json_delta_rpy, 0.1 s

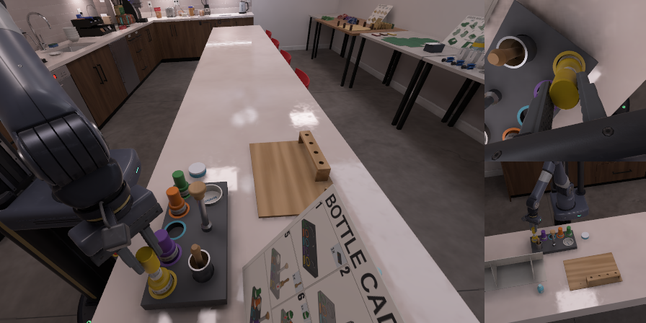R 354 -293 144, 13 -10 -99, -62 -79 0, 28. Base. Camera 527 -490 508, 2 77 -63, 100 -6 -4

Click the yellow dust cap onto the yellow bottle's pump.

{"arm": {"position": {"x": -1.0, "y": 0.3, "z": -3.4}, "grip": 0.00}}
